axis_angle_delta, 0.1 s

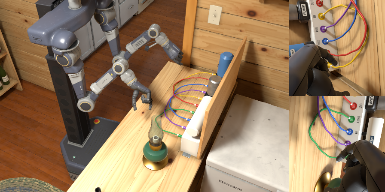R 462 -205 134, 24 -64 -73, 84 51 -18, 41, tips 15 8 124, 15 85 125, 7 44 74, -10 40 66, -22 39 60. L 528 253 135, 41 54 -73, -66 73 17, 41, tips 15 -8 125, 15 -85 125, 6 -43 74, -10 -40 66, -22 -39 60. Base. Camera 842 -1230 1235, -25 69 -68, 94 33 -1

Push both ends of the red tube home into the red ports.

done
